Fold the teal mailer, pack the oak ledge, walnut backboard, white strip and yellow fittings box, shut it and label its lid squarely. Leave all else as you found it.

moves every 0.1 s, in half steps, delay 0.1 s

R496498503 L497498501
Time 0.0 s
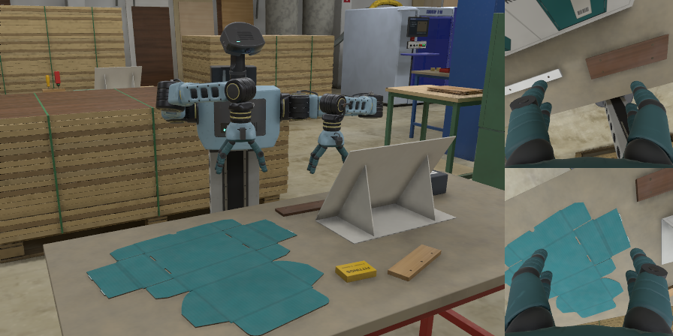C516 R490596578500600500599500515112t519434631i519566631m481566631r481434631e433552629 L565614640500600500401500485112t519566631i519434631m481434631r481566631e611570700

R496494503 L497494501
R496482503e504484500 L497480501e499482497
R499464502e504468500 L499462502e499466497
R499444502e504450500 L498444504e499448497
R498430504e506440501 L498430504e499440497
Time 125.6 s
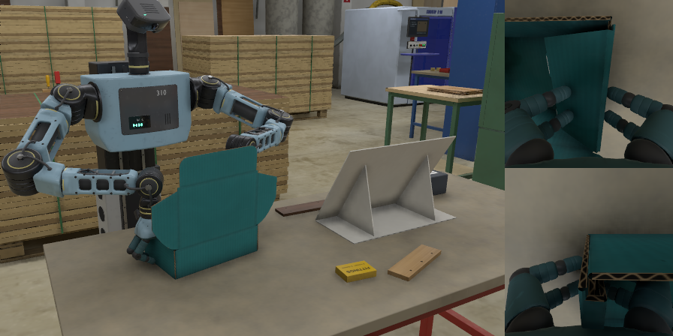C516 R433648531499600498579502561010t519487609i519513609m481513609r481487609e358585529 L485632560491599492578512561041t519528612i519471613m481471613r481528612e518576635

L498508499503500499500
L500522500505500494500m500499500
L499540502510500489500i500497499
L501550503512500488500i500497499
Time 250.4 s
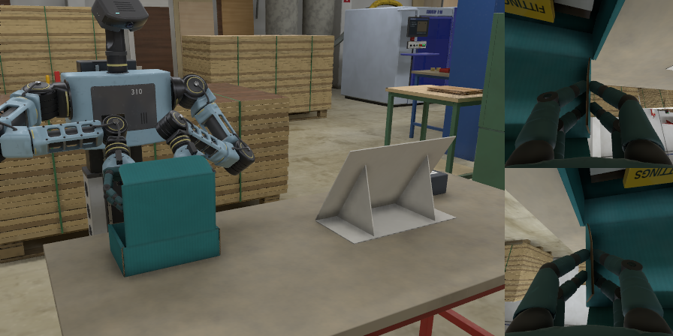C516 R420603523523567429595499530000t519494629i519509630m481506630r481492631e338566530 L465603547547567442577501564000t519506630i519492631m481493631r481507632e484603628

R502498505 Li500513494m500512494
L496498500
hold
hold
Rt500503499i500495498m500496498r500509496 Lt500497499i500507497m500506497r500491496
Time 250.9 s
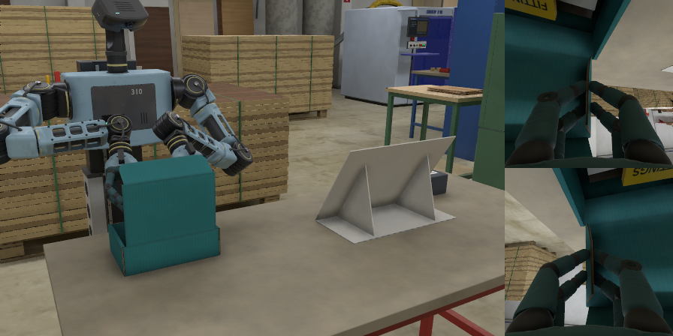C516 R420603523521567429596499528000t519494630i519509630m481506630r481492631e339566530 L465603547548567443576501565000t519506630i519492631m481493631r481508632e484603628

Rt500499500i500501500m500501500r500501500 Lt500501500i500501500m500499500r500499500
Rt500498500i500502500m500502500r500498500 Lt500502500i500498500m500498500r500502500
Rt500496500i500504500m500504500r500496500 Lt500504500i500496500m500496500r500504500
Rt500489500i500510500m500511500r500489499 Lt500510500i500489500m500489500r500512499
Rt500476500i500522500m500523501r500476498 Lt500521500i500478500m500478500r500525497
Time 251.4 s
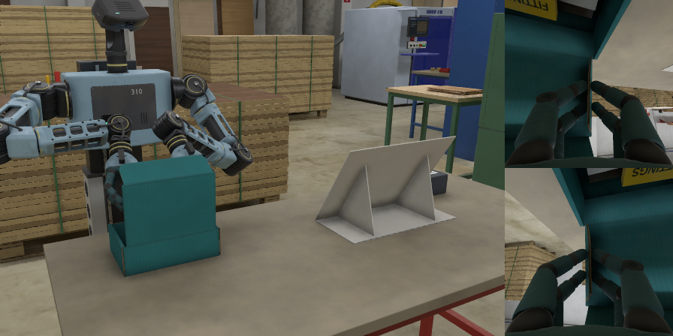C516 R420602523521567429596500528006t519490630i519512631m481509630r481488632e339566530 L465602547548567443576501565005t519510630i519489631m481491631r481512633e484603628

Rt500473499m500522501r500475498 Lt500529499i500479500m500478500r500526497
Rt500475499r500485500 Lt500526498r500515499
Rt500484498r500495500 Lt500518498r500504500
Rt500492499i500503500r500501501
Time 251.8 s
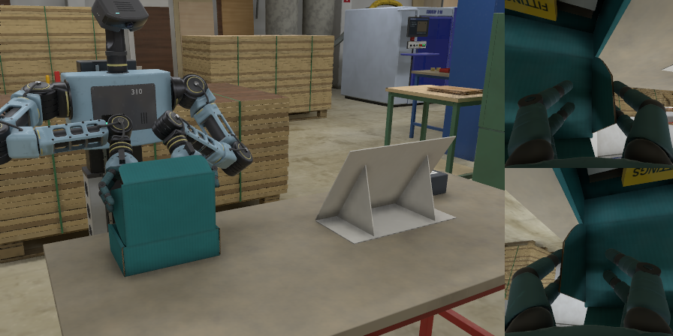C516 R420603523521567429596500528058t519458629i519532631m481531631r481465631e339566530 L465603547548567443576500564059t519543629i519468631m481468631r481535631e484603627

R497498501500496500500t500498500 L500498504500504500500t500502500
R493498501500490500500t500502501 L504498506500510500500t499498500
R487496499500476500500t500505501 L510498511500522500500t500494502
R478496499500462500500t500507501 L516496518500538500500t500492502
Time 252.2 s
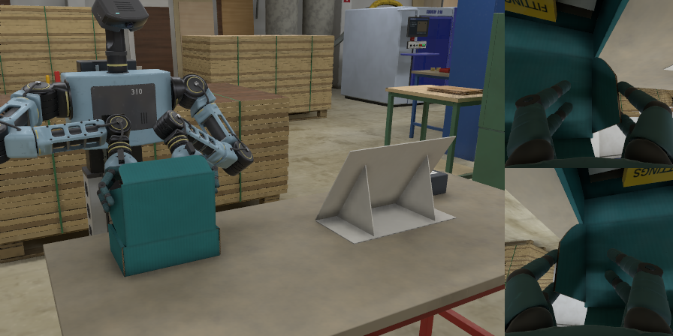C516 R420602523523567430595500531061t519456629i519533631m481532631r481467631e338566530 L465602548546567442578500562062t518545629i519467631m481467631r481534631e484603628

R469494495500446500500t500508501 L520494523500554500500t500493502i500508499m500508499r500492499
R461490493500434500500t500507501 L527490528500566500500t500485499i500521495m500520495r500479495
R457488489500426500500t500505501 L532488530500574500500t500479496i500531490m500530490r500469490e576446626
R455484488500422500500 L537486530500578500500t500497500i500493501m500493501r500506501
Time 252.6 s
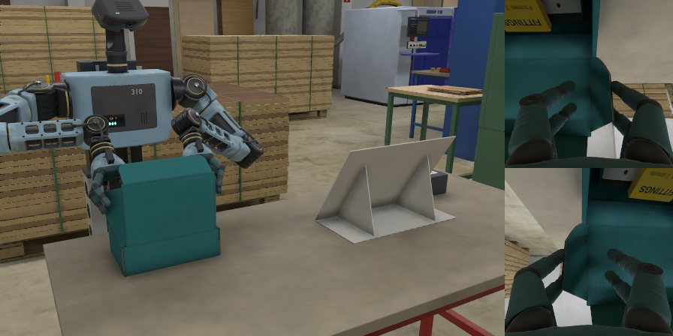C516 R415602522545568442579500562052t519465631i519533631m481533631r481467631e316561534 L469602551524567430595500532029t518528630i519483628m481483627r481518628e496598645

R449476487500420500500 L540476537498580499500r500517503
R437462488501418498500t500501500 L544462547498580499500i500479505r500523505
R429450487506428496500 L548450553501572507500r500511502
R425442485519444493500 L552442555509556519500r500503500
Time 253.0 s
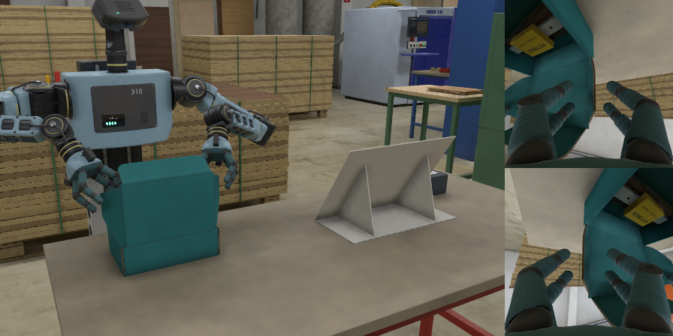C516 R406598521565569467545500589050t519467631i519533631m481533631r481467631e295554548 L475598558492568427599500489048t518533631i519469631m481468631r481534631e507580666

R437446484536470493500 L548448544518532533500
R457464480553496496500 L541464526527504546500
R474482479564516499500 L532484511537482553500
R484494477571528504500 L530496501542470557500
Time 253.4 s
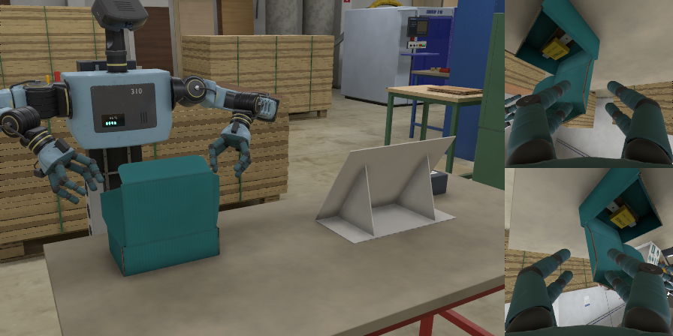C516 R398592519569572488535482592050t519467631i519533631m481533631r481467631e289551554 L481591563472571436596518478049t518533631i519467631m481467631r481533631e510568672

R488500479573534505500 L527502499544466556500
R487502481572536507500 L526504501546464557500
R487502481572536507500 L523504502547464555500
R485504480572536507500 L524504500547464555500
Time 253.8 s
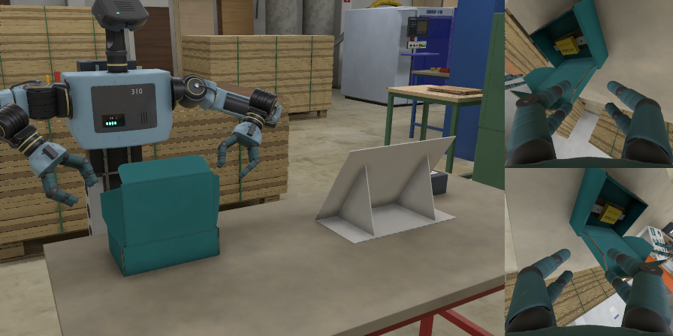C516 R396592515566575507553447566050t519467631i519533631m481533631r481467631e293552549 L485592563458575449584553508049t518533631i519467631m481467631r481533631e510573665

R488504479570536506500e525500474 L523504498545464554500
R490506478569538508500e525500474 L522506495546462552500
R498508477566542511500e528498473 L520508490546458548500
R509510476563546516500 L514512480549454543500
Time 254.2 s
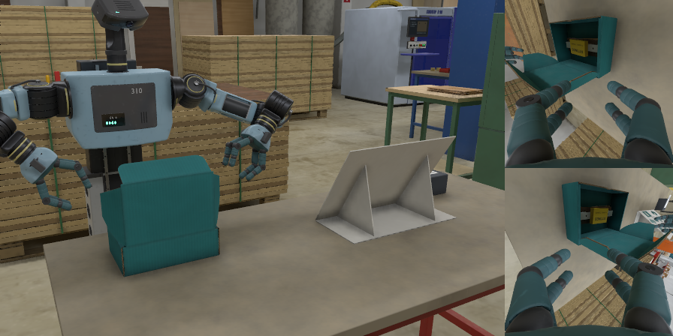C516 R394593511566572522566431529050t519467631i519533631m481533631r481467631e297552546 L489593563445572458560569540049t518533631i519467631m481467631r481533631e510576659

R520512476559548521500 L509512471548452538500
R525514474557550524500 L508516464550450534500
R530516474555550524500 L506516463551450533500
R529516476554550525500 L504516462551450533500
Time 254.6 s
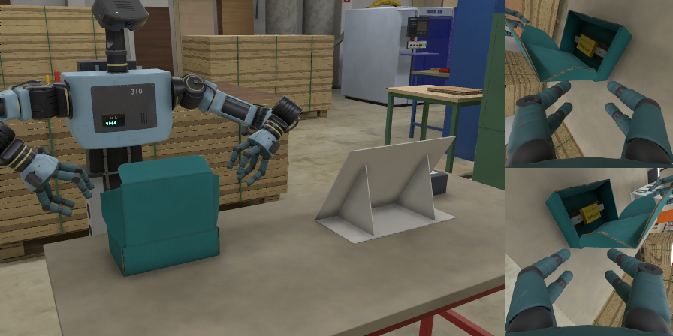C516 R398595507564572529577437487050t519467631i519533631m481533631r481467631e304552540 L491595557441571462531563571049t518533631i519467631m481467631r481533631e510578650

R526514477551546524500 L504514464548454529500
R522512482543540520500 L504512469541460526500
R518508486533530515500 L502508477531470519500
R511506490522522510500 L502506486521478512500
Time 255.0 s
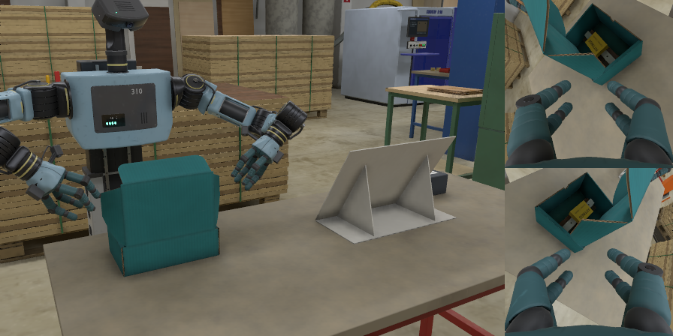C516 R401597504562571533577453457050t519467631i519533631m481533631r481467631e309553537 L491597552438571466506547588049t518533631i519467631m481467631r481533631e509578644

R506504496513514506500 L501502494512486508500
R503502499
hold
hold
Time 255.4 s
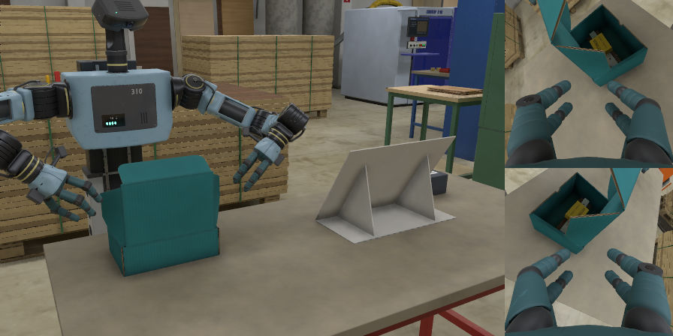C516 R403598503562571533575459447050t519467631i519533631m481533631r481467631e311553536 L492598551438571466497541591049t518533631i519467631m481467631r481533631e508578642

R499498502500500500500
hold
R500498504 L496500500
R511500514 L484500497500502500500
R524500524e506492496 L468500489
R544502538500502500500 L446500479
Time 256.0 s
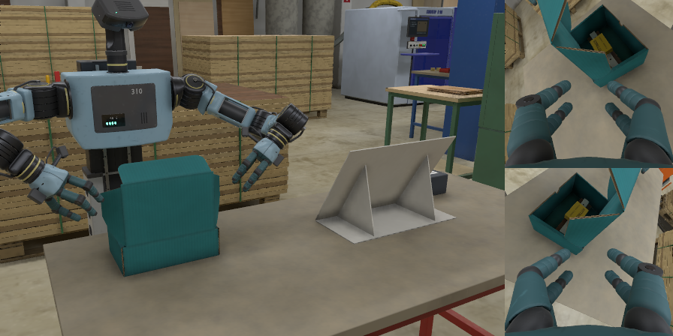C516 R404598504562571533575459447050t519467631i519533631m481533631r481467631e312553536 L490598550437571467497541591049t518533631i519467631m481467631r481533631e508579641

R559500548 L428502471500502500500
R570500553 L419502466
R574502554 L413502468
R558508560 L418508486
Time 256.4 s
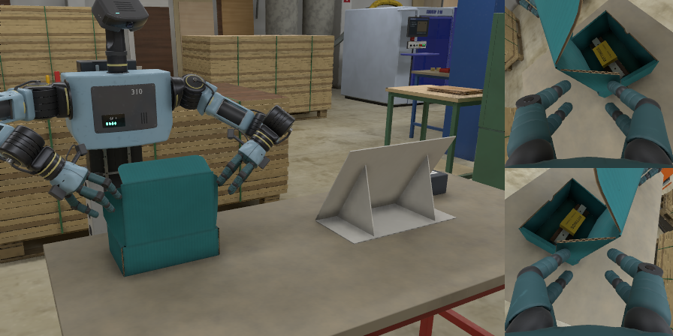C516 R413598510562571533574460447050t519467631i519533631m481533631r481467631e314552535 L480599545437571467498540592050t518533631i519467631m481467631r481533631e507581637

R538518566 L426516507
R508530572 L437528535
R486540573 L449540553
R472552569e463510518 L460552563
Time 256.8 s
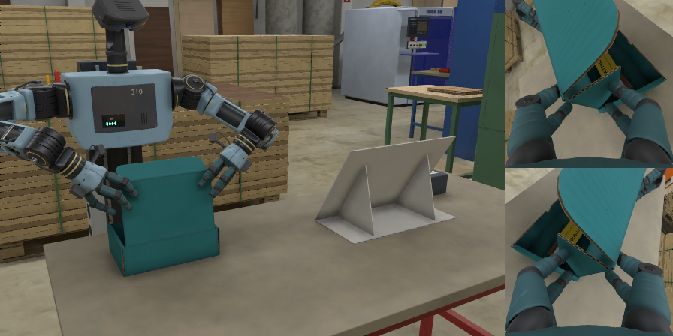C516 R418603522562571533574460447051t519467631i519534631m481533631r481467631e314554535 L467602547438571467498541591051t518534631i519466631m481467631r481533631e505584640

R469560561e467510518 L468562560t500499500e503512563
R474562550 L474562550
R482556538i500498500 L480556537
R488544525i500497501 L486546525i500503499
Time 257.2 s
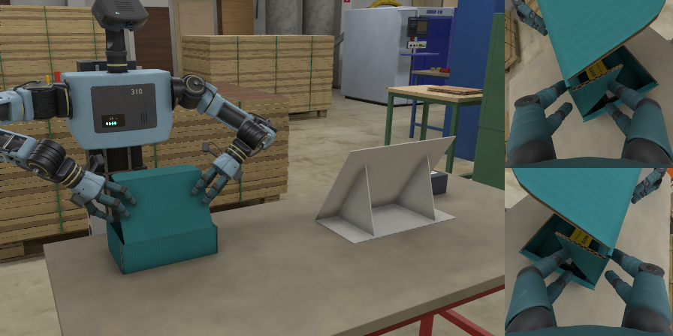C516 R414612530563571532574459446053t519467631i519535631m481533631r481467631e309555537 L463612556437571467498541591053t518533631i519465631m481467631r481533631e505586649

R492532518t500501500 L490532517
R495518511i500495500 L495520511t501499500i500505499
R497510507 Lt501498500i500505500
Ri500494500 Li500505500
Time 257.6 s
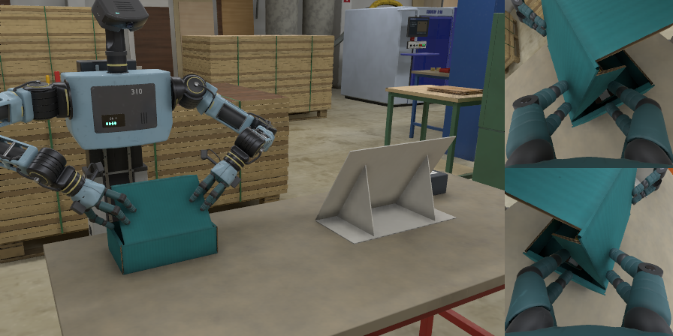C516 R413616532563571533574459447053t518466631i519535631m481534631r481467631e308557538 L462616558437570467498541591053t519534631i519465631m481465631r481533631e505587652

Li500505500m500502500
Rt500502500i500494500 Li500505500m500503500
Ri500494499 Li500505500
Rm500498500 L506500507t500501500i500503500m500500501r500502500
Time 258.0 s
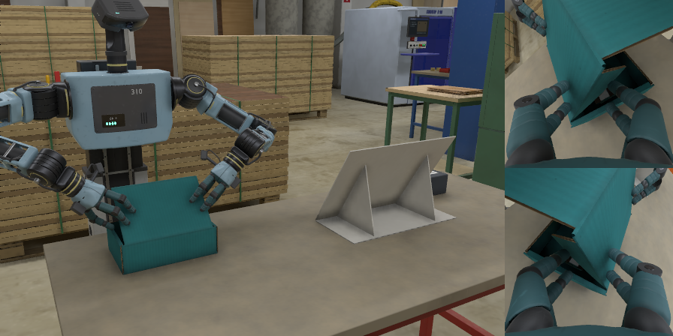C516 R413616532563571533574459447052t518466631i519534632m481534631r481467631e308557538 L462616558437570467498541591052t519534631i519466631m481465631r481533631e505587652

Rt501503500 L517500517i500502500
Ri500494499m500497500 L539498534501500498500
L563492554504498497500i500502500
L561472557512490488500m500501499
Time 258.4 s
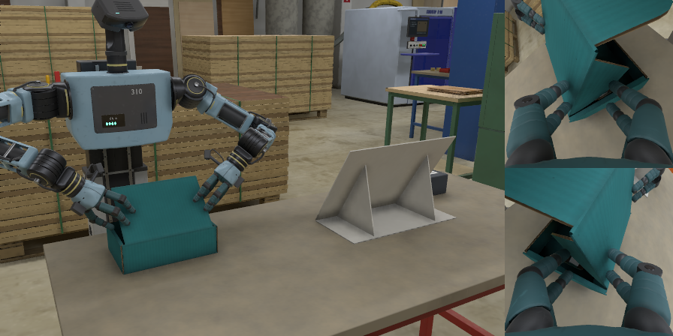C516 R413616532563571533574459447051t519467631i519533631m481534631r481467631e308557538 L465616561437571467498541591054t519535631i519465631m481464632r481535631e506586654

L533442542526478477500t500501500i500502500
L499416522540468466500i500502500m500500499
L474400503547460460500i500499500m500499500
L456400490549458457500i500498500
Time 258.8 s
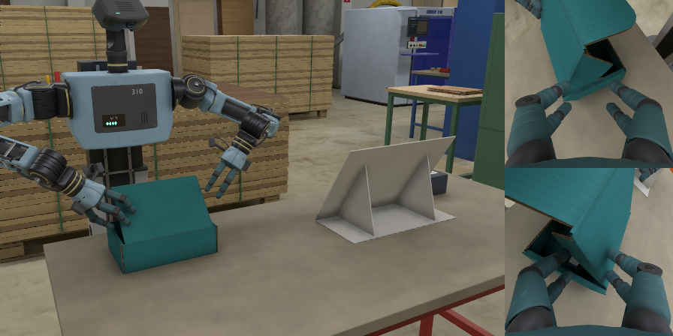C516 R413616532562571533574459447050t519467631i519533631m481533631r481467631e308557538 L470606567453584473489524596053t519536631i519467631m481465631r481535631e510578655

Rt499502500 L440406483548456454500
Rt499502499 L412428472542456453500e476450321
L375460459532458455500e460424316
Rm500498500 L353490451522462457500e443406323
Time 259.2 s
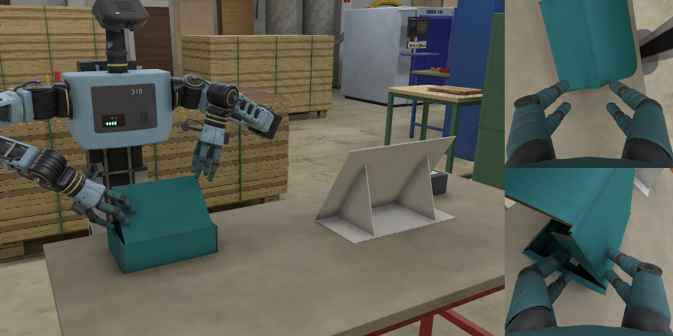C516 R413616532562571533574459447049t518467631i519533631m481533631r481467631e309557538 L461595564477596487472506596054t519536631i519465631m481464631r481535631e509575636

Ri500496500 L348510453516466461500e424400336
L367522464510472469500e421416371
L395532484503482479500
R491500500 L427534501499490488500
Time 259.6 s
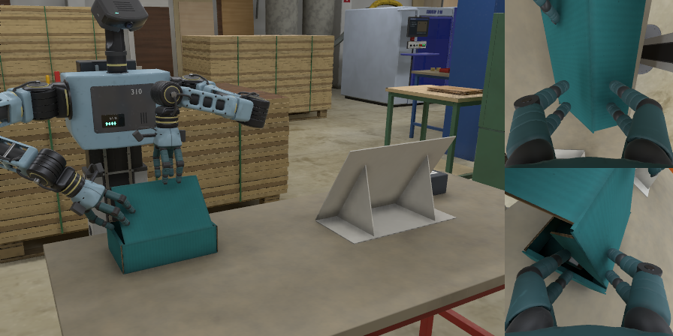C516 R413616532563571533574459447049t518468631i519533631m481533631r481467631e309557538 L439596557500600495456505590055t519536631i519465631m481464631r481535631e498560609

R478500496 L455528512
R453498487498498499500 L474520512
R427496472496494498500t500501501 L487510509497500501500
R438494453490480493500
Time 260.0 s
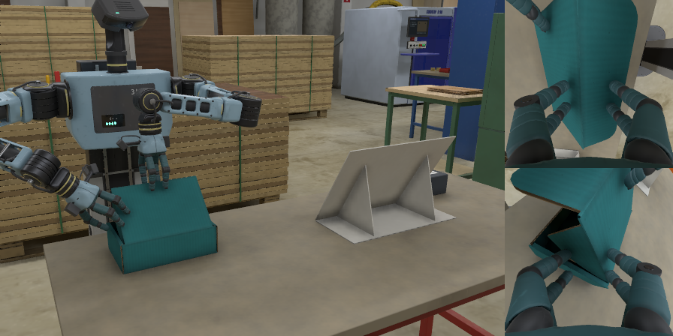C516 R409616531563571533574459447048t518468630i519532631m481533631r481467631e306557539 L431601558504600494454507588055t519536631i519465631m481464631r481535631e492558602

R483490437482462487500t501499501m500500501 Lt499499500
R537484427474446481500i500499500m500501500
R576482423467436476500t500499500i500503500e609512443
R591480423465434475500
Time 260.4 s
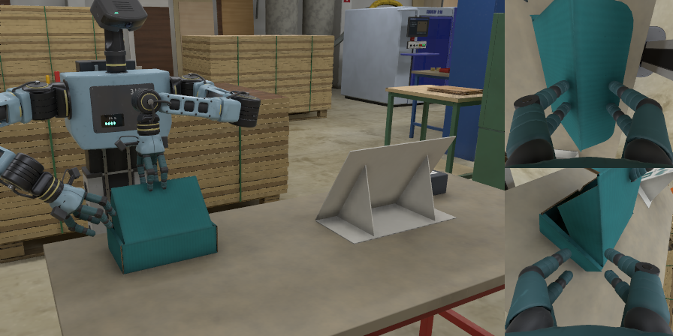C516 R407614519560569540580447473046t519468632i519530631m481532631r481467631e311558536 L430601558504600493454508588054t518535631i519465631m481464631r481535631e492558602

R594480422464432474500
R605486436464436477500 Lt501500500
R622504462468444478500i500501500
R637530500475458484500 L501500503
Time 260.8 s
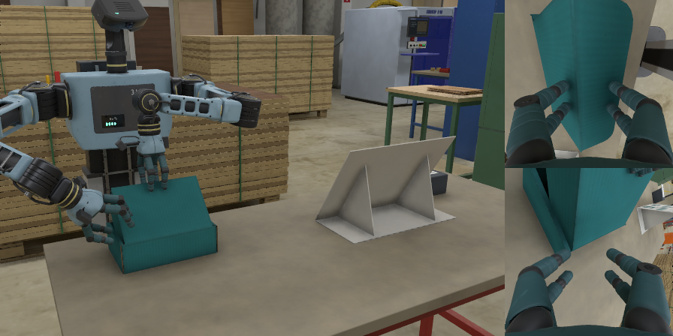C516 R423613508553570548575435512049t518467631i519532631m481533631r481467631e335561529 L430601558504600493454508588054t519535631i519465631m481464631r481535631e492559602

R645554539e644528508
R638564564
R621566572
R595558566
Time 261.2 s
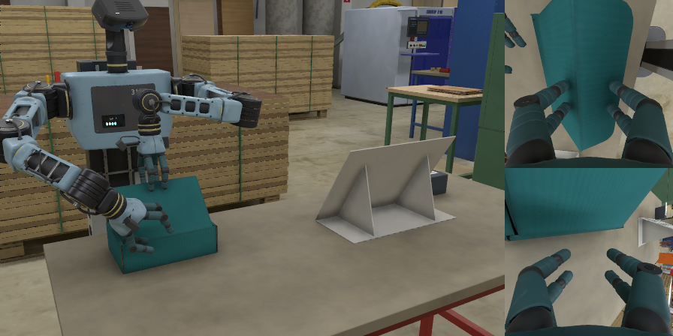C516 R442620513551570550570433524049t518467631i519533631m481533631r481467631e352565530 L431601558503600493454507588054t519536631i519465631m481464631r481535631e492558602

R566546557
R542534546
R523522535 Lt499500500
R513514524
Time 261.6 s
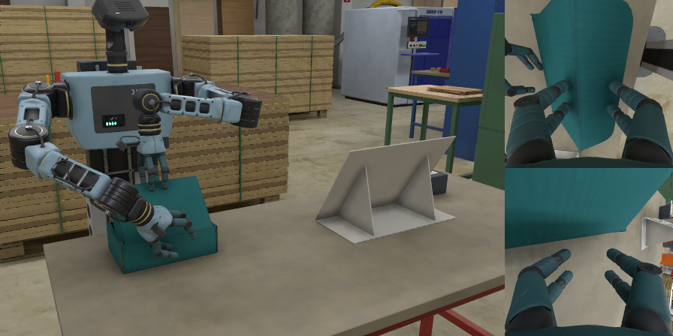C516 R454628522551571549570433524049t518467631i519533631m481533631r481467631e362570534 L431601558503600493454507588055t519536631i519465631m481464631r481535631e492558602

R507508514
hold
R500500504
hold
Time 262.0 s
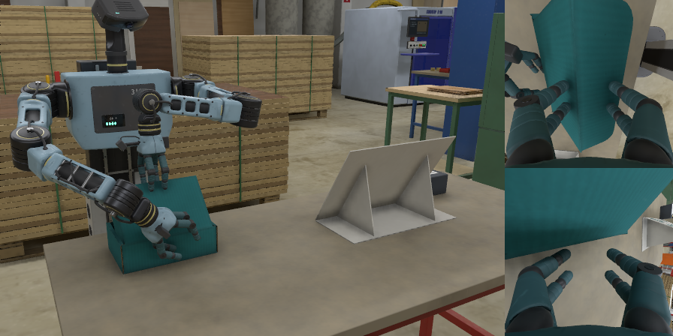C516 R455629524551571549570433524049t518467631i519533631m481533631r481467631e362570534 L431601558503600493454507588055t518536631i519465631m481464631r481535631e492558602

hold
R498498504 L498504504495500497500
L497508507489500495500
R497498505 L495512511483500490500
R497498507 L496516514477500487500t501500500
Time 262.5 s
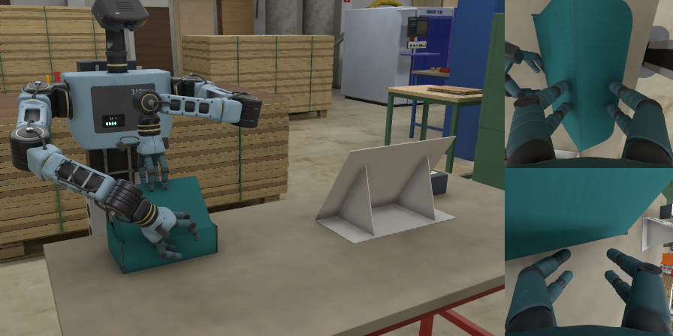C516 R454629524551571549570433524049t518467631i519533631m481533631r481467631e362570534 L431602558506599489454513588055t518535631i519465631m481464631r481535631e493559602

R498498510 L496518514474500485500
R498498510 L496518514471500486500r500501500
R498498510 L494520513471500486500
R498498510 L495522511471500486500
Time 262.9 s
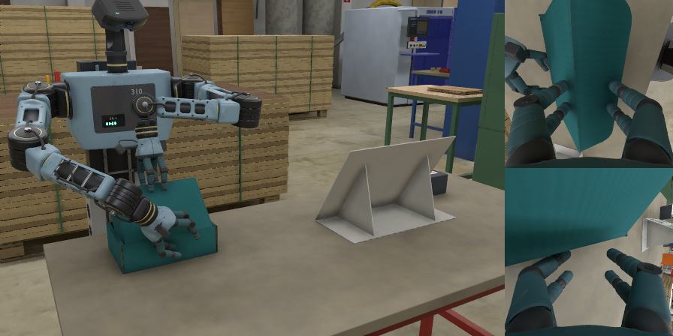C516 R454629525551571549570433524049t518467631i519533631m481533631r481467631e360570534 L430605560514596474456529585055t519535631i519464631m481464631r481536631e493559603

L501528503472500485500
L507534490475500486500
L513538477489500495500
L515540472505500503500t499501500r500500501
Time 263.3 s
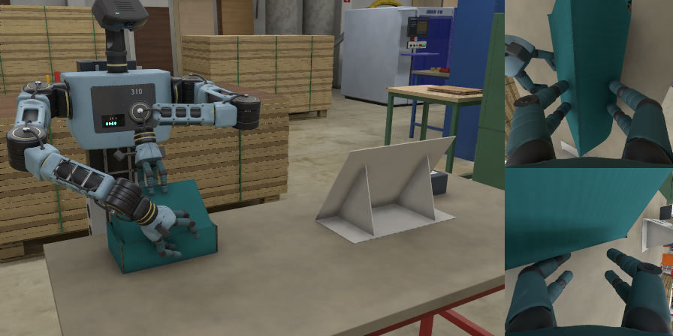C516 R454629526551571548570433524049t518467631i519533631m481533631r481467631e360570533 L431609559520590462458543580055t519536631i519464631m481464631r481536631e492560602

R498500504t501499499 L513542477514500509500
L508546488516500508500t499500500r500499501e504514506
L502540501509500504500r500498500
L498532508502500501500t500497500i500505500m500505500r500495500
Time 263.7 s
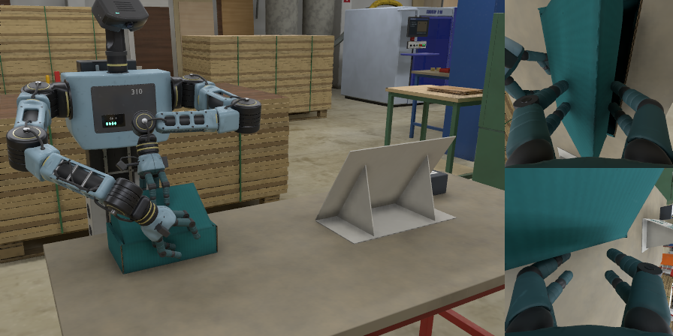C516 R454629526551571548570433524049t518467631i519533631m481533631r481467631e360570533 L432616556517594469456535583058t518538631i519463631m481463631r481538632e493562603

Rt501499500 L496520509t500493500i500511499m500511499r500490499
hold
hold
Rt501499501 Li500508499m500508499
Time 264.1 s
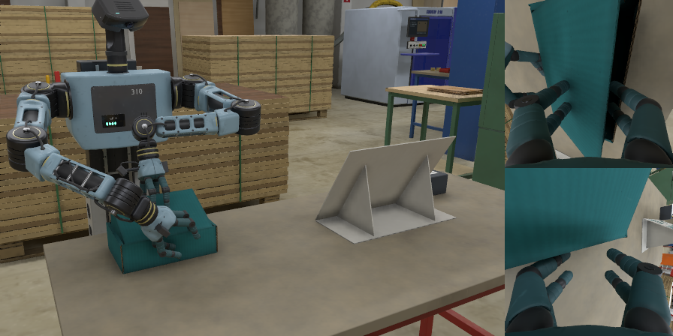C516 R454629526551571549570433524049t519467630i519533631m481533631r481467631e360570533 L432618556517593468457537582052t518535631i519466631m481466631r481535632e493563604

hold
Lt500498499i500505499m500505499r500496499
Lt500499499i500503500m500503500r500498499
Rt500499500 L498502504504500502500t500500499i500501500m500501500r500500499
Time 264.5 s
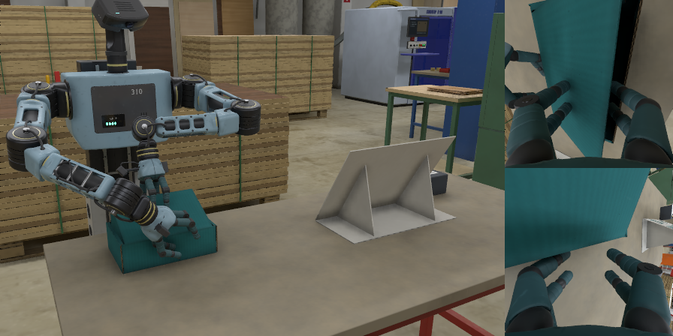C516 R454629526551571549570433524050t519467631i519533631m481533631r481467631e360570533 L432618557517593468457537582052t518534631i519466631m481466631r481534631e493563604

L497502505509500504500
L497502505513500506500t501500500i500501500m500501500r500499500
L497502505518500508500r500499500
L497502505521500512500t500497500i500504500m500504500r500496500
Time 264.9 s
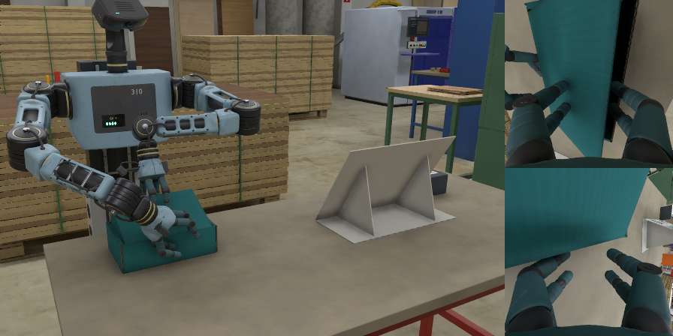C516 R454629526551571549570433524050t519467631i519533631m481533631r481467631e360570533 L431619557515595472456531584057t519537631i519464631m481464631r481537631e493564604

L497502507521500512500t500495500i500508500m500508500r500493500
L498504508521500512500t500493499i500510499m500510499r500491499
L497504507521500512500
L497506507522500510500
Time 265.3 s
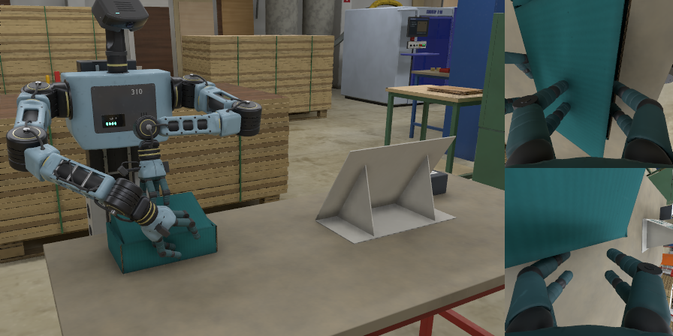C516 R454629526551571549570433524050t519467631i519533631m481533631r481467631e360570533 L431619558509598483454519587055t519535630i519464631m481464631r481536631e493565604

Rt499500500 L497508507522500510500t500497500i500507500m500508500r500495500
L497510507521500512500t500498500i500505500m500506500r500497500
L497512505521500512500t500499500i500504500m500504500r500498500
L497516505519500511500r500498500
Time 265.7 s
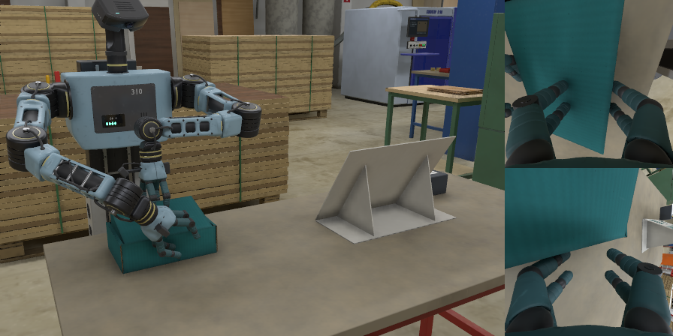C516 R454629526551571549570433524050t518467631i519533631m481533631r481467631e360570533 L431620559504600493454508588057t519537631i519464631m481463631r481537631e493566604

L497520505t500496500i500507500m500507500r500495500
L497522505511500505500t500494500i500510499m500510499r500492499
Rt501500500 L497524505t500493500i500511499m500512499r500490499
L498520504i500507499m500508499r500492499
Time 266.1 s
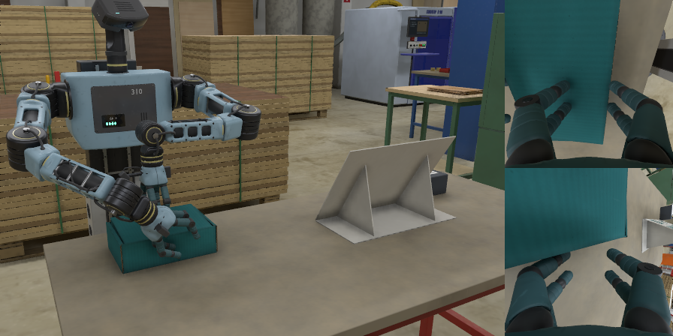C516 R454629526551571549570433524050t518467631i519533631m481533631r481467631e360570533 L430623559501600499454501589049t519534631i519468631m481467631r481534631e492567604

Lt500495499i500506499m500506499r500494499
Lt500505500i500492501m500493501r500506500
Li500489501m500491501
Lt500508501i500487501m500490501
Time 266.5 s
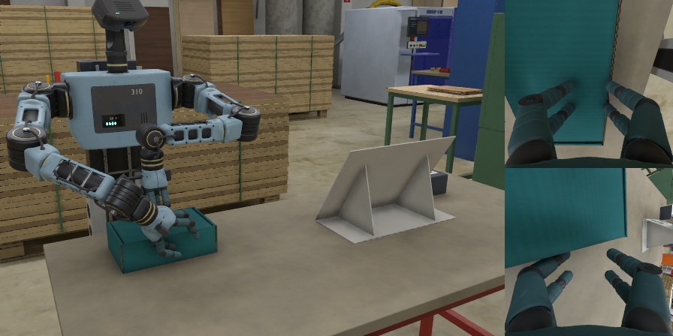C516 R454629526551571549570433524050t519467631i519533631m481533631r481467631e360570533 L430624560500600500454500589048t519533631i519469630m481469631r481531630e492568604

Lt500503501i500490501m500491501r500506501
L501502503i500493501m500493501r500502501
Lt500499500m500494501
hold
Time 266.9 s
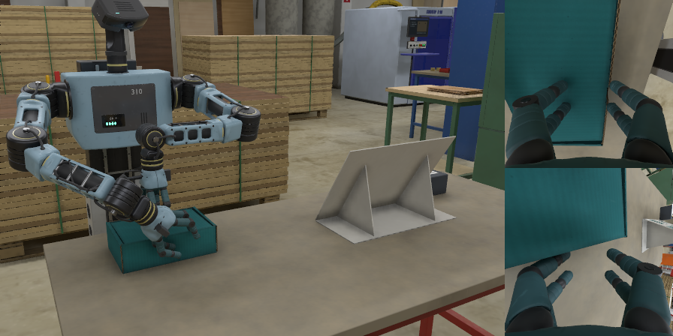C516 R454629526551571549570433524050t519467631i519533631m481533631r481467631e360570533 L430624560500600500454500589058t519536631i519462631m481464631r481536631e492568604

L499500502500500500500m500495500
hold
Li500498500m500496500
Li500499500m500499500
Lm500503500
Li500500499m500504500
L500502500m500504500
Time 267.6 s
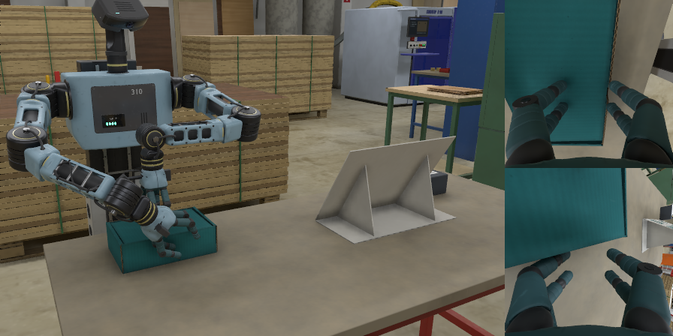C516 R454629526551571549570433524050t519467631i519533631m481533631r481467631e360570533 L430624560500600500454501589058t519536631i519462631m481461631r481536631e492569604

L502502501502500501500i500501500m500504500
Rt499500500 Li500502500m500504500
Lm500504500
Li500502500m500505500
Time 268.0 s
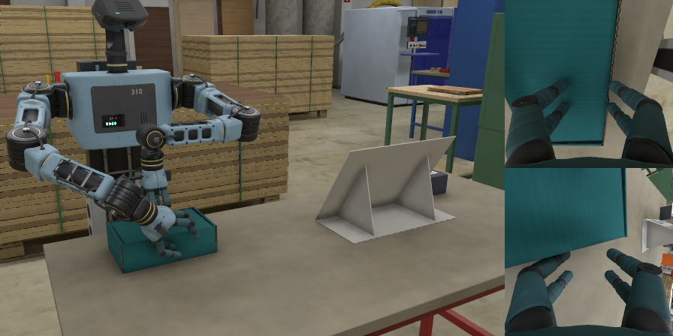C516 R454629526551571549570433524050t518467631i519533631m481533631r481467631e360570533 L430624559500600500454500589056t519536631i519464631m481463631r481536631e492568604

hold
Rt501500500
Rt501502500i500498500m500498500r500503500 Lt500502500i500499500m500503500r500502500
R503490495t501505500i500495500m500495500r500505500 L499492502
R507480486t500505500r500505500 L499480502
R499456473t500505500i500495500m500495500r500505500 L512462508498500499500i500499500m500501500
R483430461t500505500i500495500m500495500r500505500 L532446517495500497500m500498500
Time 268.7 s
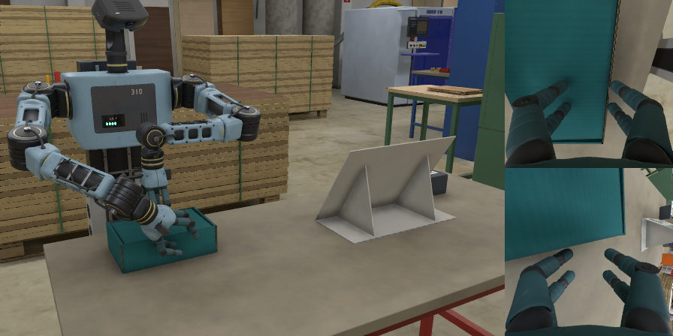C516 R455627524551571549570433524041t519472631i519528631m481528631r481472631e361569533 L431622560500600500454500589058t519538631i519463631m481465631r481538631e492568605

R452404456t500505500i500495500m500495500r500505500 L570452535489498495500
R422386455497498501500t500504499i500495499m500495499r500506499e433442473 L606468552485498491500
R392396463487490505500t500501500i500499500m500498500r500502500 L637486566479500488500
R371420473471478511500t500501500i500499500m500499500r500501500 L651494573477500487500m500499500
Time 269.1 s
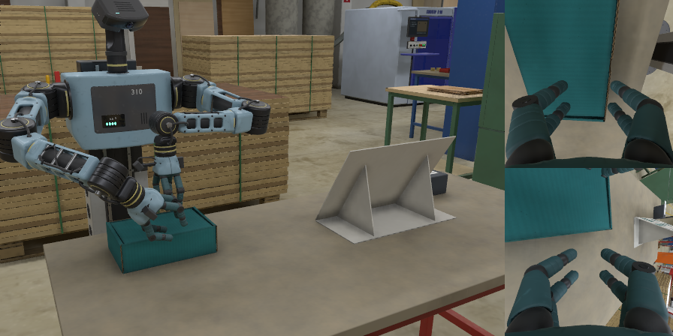C516 R445611516550572547570434526031t519477631i519524631m481523631r481477631e351561530 L445616566504600492453509588058t519538631i519463631m481463631r481538631e503564617

R363454487457466517500 L658498578477500487500e577474680
R362482497448458522500 L660500579478500485500e558468693
R366500504442456526500 L660500579476500485500e533464703
R367508506439454527500 L660500579476498485500e508462709
